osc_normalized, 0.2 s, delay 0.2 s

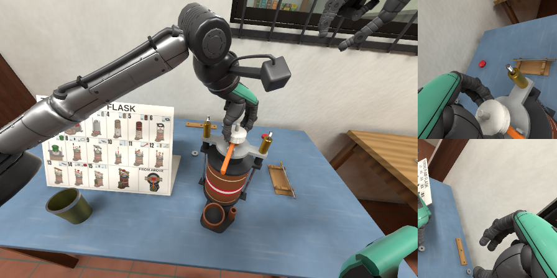R 433 -375 471, 28 20 -94, 77 54 35, 30, tips 15 24 124, 24 69 126, 6 69 125, -10 40 66, -22 39 59. L 429 -197 267, 0 -1 -100, -38 92 -1, 44, tips 16 -16 124, 24 -75 125, 6 -75 125, -10 -43 56, -22 -42 51. Base. Head -19 27. Camera 189 -30 473, 71 -29 -64, -31 -95 7

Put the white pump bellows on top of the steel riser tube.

[0.000, 0.000, 0.000, 0.000, 0.000, 0.000, 0.37, 0.000, 0.000, 0.000, 0.000, 0.000, 0.000, 0.000, 0.000, 0.000, 0.000, 0.000, 0.000, 0.000, 0.000, 0.000, 0.000, -0.001, -0.029, 0.000, 0.000, 0.000, 0.42, 0.006, -0.072, -0.028, -0.007, 0.038, -0.009, 0.001, 0.031, -0.012, 0.000, 0.000, 0.000, 0.000, 0.000, 0.000, 0.000, 0.000, 0.000, 0.000, 0.000]
